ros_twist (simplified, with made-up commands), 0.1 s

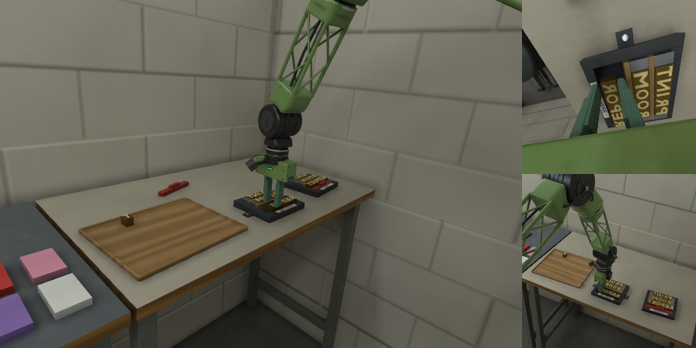R 901 -144 32, 0 0 -100, 100 0 0, 29. Base. Camera 370 531 395, 62 -72 -30, -74 -67 8

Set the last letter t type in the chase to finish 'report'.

twist: {linear: {x: 0.057, y: 0.088, z: 0.097}, angular: {x: 0.00, y: 0.00, z: 0.00}}
gripper: {position: 0.029}
cmd_vel: {linear: {x: 0.000, y: 0.000}, angular: {z: 0.00}}
